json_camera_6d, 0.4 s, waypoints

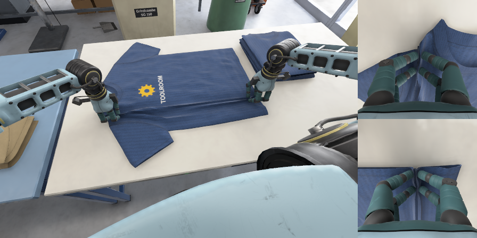R 322 -92 670, 0 51 86, 16 85 -51, 6, tips 19 -14 128, 19 8 127, -19 11 128, -19 -11 128. L -264 -13 624, 0 51 86, -16 -85 51, 3, tips 19 14 128, 19 -6 126, -19 -9 127, -19 9 127. Base. Camera 542, 0 -52 -86
{"right": {"position": [0.322, -0.092, 0.670], "rotation": [0.988, -0.134, 0.082, 0.157, 0.847, -0.508], "gripper": 0.006, "thumb": [0.019, -0.014, 0.128], "index": [0.019, 0.008, 0.127], "middle": [-0.019, 0.011, 0.128], "ring": [-0.019, -0.011, 0.128]}, "left": {"position": [-0.264, -0.013, 0.624], "rotation": [-0.987, 0.137, -0.080, -0.159, -0.847, 0.507], "gripper": 0.003, "thumb": [0.019, 0.014, 0.128], "index": [0.019, -0.006, 0.126], "middle": [-0.019, -0.009, 0.127], "ring": [-0.019, 0.009, 0.127]}, "base": [0.000, 0.000, 0.000]}

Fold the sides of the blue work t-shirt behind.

{"right": {"position": [0.322, -0.093, 0.671], "rotation": [0.988, -0.134, 0.078, 0.155, 0.847, -0.509], "gripper": 0.033, "thumb": [0.019, -0.026, 0.131], "index": [0.019, 0.024, 0.131], "middle": [-0.019, 0.026, 0.131], "ring": [-0.019, -0.026, 0.131]}, "left": {"position": [-0.264, -0.012, 0.624], "rotation": [-0.988, 0.132, -0.077, -0.153, -0.846, 0.511], "gripper": 0.035, "thumb": [0.019, 0.026, 0.131], "index": [0.019, -0.027, 0.131], "middle": [-0.019, -0.027, 0.131], "ring": [-0.019, 0.026, 0.131]}, "base": [0.000, 0.000, 0.000]}
